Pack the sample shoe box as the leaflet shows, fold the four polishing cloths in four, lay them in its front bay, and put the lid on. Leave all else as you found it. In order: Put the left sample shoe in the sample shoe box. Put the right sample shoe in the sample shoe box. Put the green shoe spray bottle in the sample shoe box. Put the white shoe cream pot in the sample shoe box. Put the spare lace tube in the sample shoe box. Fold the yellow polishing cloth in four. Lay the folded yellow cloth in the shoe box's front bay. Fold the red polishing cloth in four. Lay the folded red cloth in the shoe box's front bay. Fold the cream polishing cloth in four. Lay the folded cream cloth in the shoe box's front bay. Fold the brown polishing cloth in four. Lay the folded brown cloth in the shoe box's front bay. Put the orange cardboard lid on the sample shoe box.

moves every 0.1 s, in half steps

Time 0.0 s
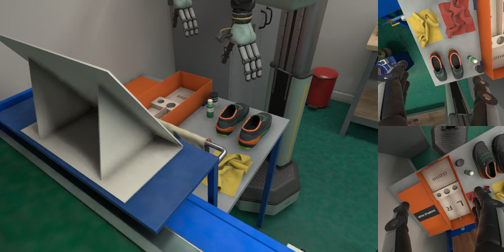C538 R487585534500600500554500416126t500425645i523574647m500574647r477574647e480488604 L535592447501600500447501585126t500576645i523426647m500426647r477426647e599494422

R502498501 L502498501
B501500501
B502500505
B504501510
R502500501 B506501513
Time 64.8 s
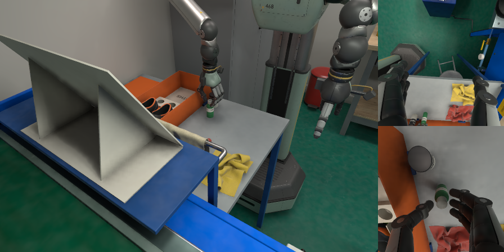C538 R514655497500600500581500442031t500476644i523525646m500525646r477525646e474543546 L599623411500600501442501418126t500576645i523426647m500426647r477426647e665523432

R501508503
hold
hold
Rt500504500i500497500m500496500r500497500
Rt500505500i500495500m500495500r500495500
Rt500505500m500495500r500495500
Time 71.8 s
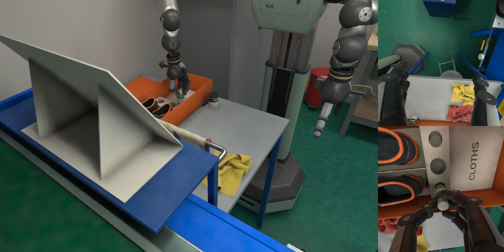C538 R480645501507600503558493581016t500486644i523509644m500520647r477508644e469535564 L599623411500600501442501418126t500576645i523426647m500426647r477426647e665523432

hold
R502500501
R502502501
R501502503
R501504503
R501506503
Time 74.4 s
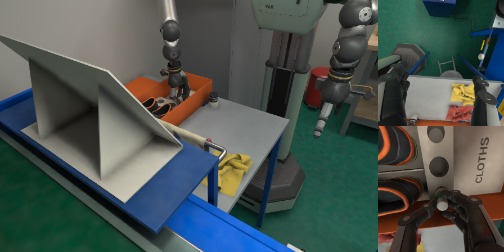C538 R480655501507600503558493581016t500485645i523509644m500519647r477508644e469543562 L599623411500600501442501418126t500576645i523426647m500426647r477426647e665523432

R501498503
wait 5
Rt500507498m500489496
Rt500502499m500497499
Rt500499500m500501500
Ri500501500r500501500
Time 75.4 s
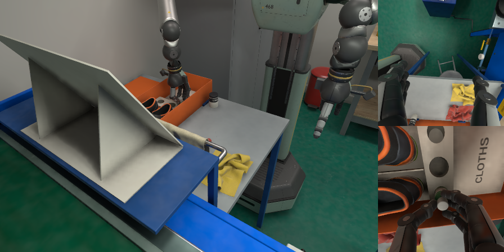C538 R480655501507600503558493581019t500484645i523509644m500521647r477508644e469543562 L599623411500600501442501418126t500576645i523426647m500426647r477426647e665523432

Rt500499500i500502500r500502500
Rt500499500m500500499
Rt500496500i500504501m500503500r500504501
Rt500490500i500510502m500508500r500510502
Ri500512502r500512502
Ri500510502r500511502
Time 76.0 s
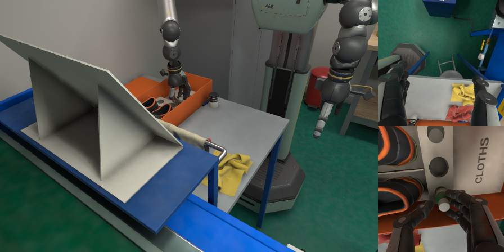C538 R480655501507600503558493581035t500476645i523519645m500528647r477519645e469543562 L599623411500600501442501418126t500576645i523426647m500426647r477426647e665523432

Rt500497500i500506501m500501500
Rm500499500r500504501
Ri500502501m500497500
Rm500497500
Ri500501500m500497500
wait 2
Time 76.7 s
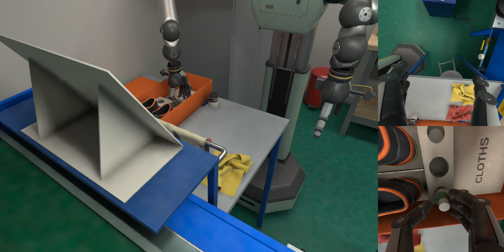C538 R480655501507600503558493581034t500474645i523524646m500525647r477524647e469543562 L599623411500600501442501418126t500576645i523426647m500426647r477426647e665523432

R501484503t500499500i500501500m500501500r500501500
R501466503r500502500
R501452503t500498500i500503500m500502500r500503500
R505448503t500499500i500501500m500501500r500501500
R512450506499500502500t500496500i500504500m500504500r500504500
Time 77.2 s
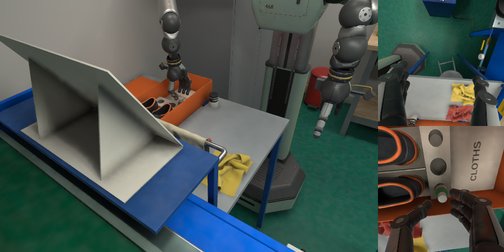C538 R480646501507600503558493581036t500472645i523526646m500526647r477526647e468539565 L599623411500600501442501418126t500576645i523426647m500426647r477426647e665523432

R523456512500500504500t500499500i500501500m500501500r500501500
R537462519499500506500t500496500i500504500m500504500r500504500
R551468527496500507500t500499500i500501500m500501500r500501500
R559476529496500507500t500496500i500504500m500504500r500504500
R563484531497500505500t500499500i500501500m500501500r500501500e503490499
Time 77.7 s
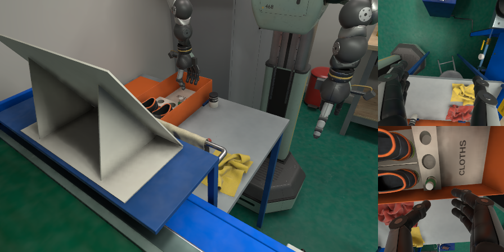C538 R491637507501600501558499581043t500469645i523529647m500530647r477529647e468534570 L599623411500600501442501418126t500576645i523426647m500426647r477426647e665523432

R567494531t500496500i500504500m500504500r500504500e504490493
R575502533t500499500i500501500m500501500r500501500
R583508536t500496500i500504500m500504500r500504500
R584512537502500501500t500498500i500501500m500501500r500501500
R574518532t500495500i500504500m500504500r500504500
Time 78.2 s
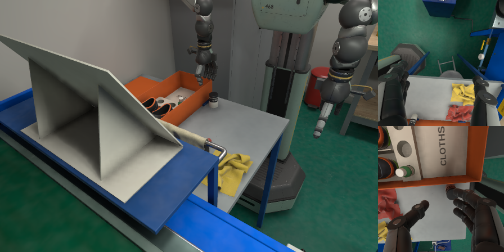C538 R512637515500600500558500581050t500466645i523533646m500533647r477533647e469534566 L599623411500600501442501418126t500576645i523426647m500426647r477426647e665523432

R557522525t500493500i500507500m500506500r500506500
R533532515m500506500r500506500
R511540508
R500542504
R499536502e500520491
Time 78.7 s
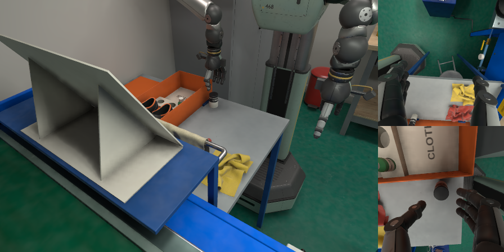C538 R520647519500600501558499581062t500460645i523539646m500539647r477539647e470541559 L599623411500600501442501418126t500576645i523426647m500426647r477426647e665523432

R501520503r500501500e502508492
hold
R502498501
hold
hold
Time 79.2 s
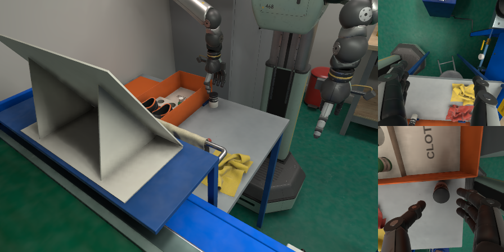C538 R520649519500600501558499581062t500459645i523540646m500539647r477539647e470542558 L599623411500600501442501418126t500576645i523426647m500426647r477426647e665523432

R499504502
R499510502i500499500r500499500
R502516501
R502522501498500499500t500501500m500499500
R501526503t500504500i500498500m500498500r500498500
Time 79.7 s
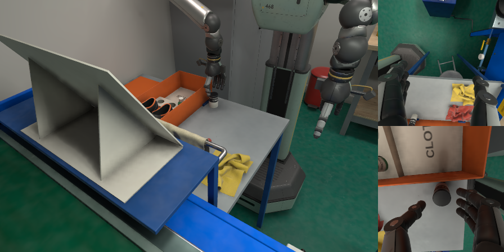C538 R520654518501600500558500581062t500460645i523539647m500539647r477539647e470544558 L599623411500600501442501418126t500576645i523426647m500426647r477426647e665523432

R501528503t500502500
R502526501t500503500i500498500r500498500
R502524501t500500499i500499500r500499500
R502518501
R502512501t500499500
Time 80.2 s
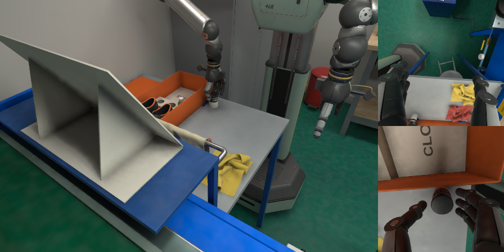C538 R520660518501600500558500581058t500462645i523537647m500538647r477537647e470549557 L599623411500600501442501418126t500576645i523426647m500426647r477426647e665523432

R501506503
hold
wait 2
Rt500504500i500497500m500496500r500496500
Rt500503500i500499500m500498500r500498500
Rt500508499i500496500m500496500r500496500
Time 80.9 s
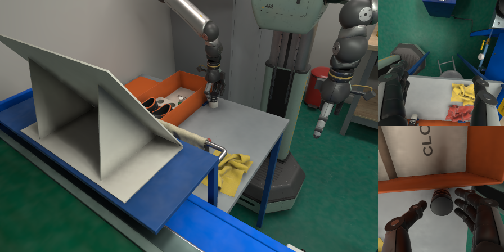C538 R520661518501600500558500581055t500463645i523536647m500536647r477535647e470550557 L599623411500600501442501418126t500576645i523426647m500426647r477426647e665523432

Rt500502500i500498500m500498500r500498500
Rt500504500i500495500m500495500r500495500
Rt500505500i500495500m500495500r500495500
Ri500495500m500494500r500495500
Rt500504500i500495500m500495500r500496500
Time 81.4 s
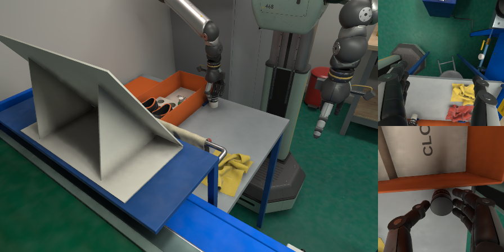C538 R520661518501600500558500581044t500469645i523530647m500530647r477530647e470550557 L599623411500600501442501418126t500576645i523426647m500426647r477426647e665523432

Rt500504499i500498499m500497499r500497499
Rt500509498i500496499m500495499r500495499
Rt500514496i500494499m500492498r500493498
hold
Rt500513496i500494499m500488497r500494499
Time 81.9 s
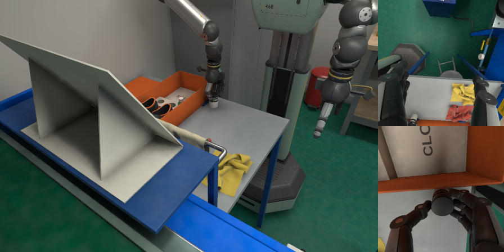C538 R520661518501600500558500581039t500475644i523524646m500531647r477522645e470550557 L599623411500600501442501418126t500576645i523426647m500426647r477426647e665523432

Rt500511497i500495499m500485497
Rt500511497m500483496
Rt500512497i500496499r500497499
hold
hold
